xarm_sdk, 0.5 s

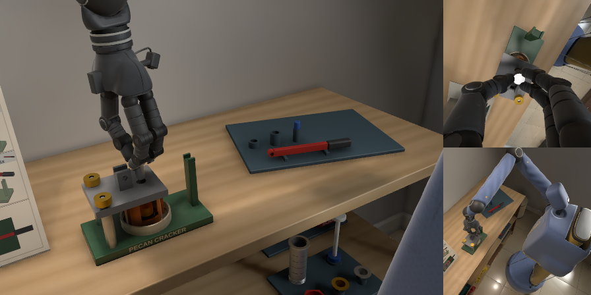R 550 317 155, -3 -3 -100, -93 -36 4, 10, tips 0 -17 175, 15 17 178, -15 16 177. Camera -75 464 481, 79 -40 -46, -47 -88 -4
arm.set_servo_cartesian([549.7, 317.0, 154.8, 177.5, -0.9, -68.5])
arm.set_gripper_position(58)
arm.move_thumb(0.0, -16.6, 175.4)
arm.move_index(15.2, 16.8, 177.9)
arm.move_middle(-15.2, 15.7, 177.2)

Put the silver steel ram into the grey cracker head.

arm.set_servo_cartesian([549.9, 316.4, 140.8, 177.5, -0.9, -68.6])
arm.set_gripper_position(0)
arm.move_thumb(0.0, 4.2, 165.5)
arm.move_index(15.2, -3.0, 169.9)
arm.move_middle(-15.2, 1.6, 171.2)
